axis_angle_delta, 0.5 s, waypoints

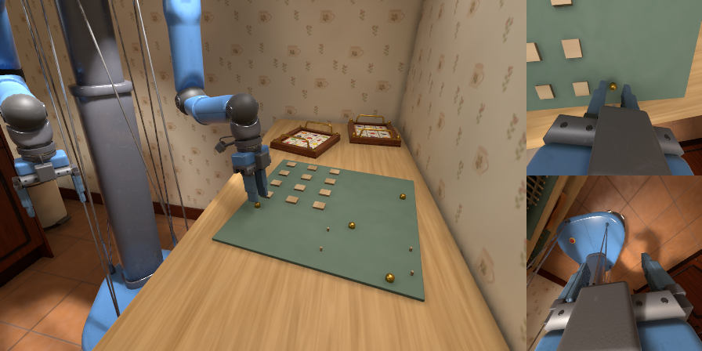R 159 -210 855, 0 0 -100, 0 -100 0, 94. L 422 205 848, 20 5 -98, 22 -98 0, 30. Base. Camera 945 -206 1233, -69 57 -44, 63 77 0

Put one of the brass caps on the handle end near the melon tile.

right position: 0.0 0.0 0.0
left position: -0.1 0.0 -2.4; rotation: -0.43 -0.29 0.86 0.5
base: 0.0 0.0 0.0
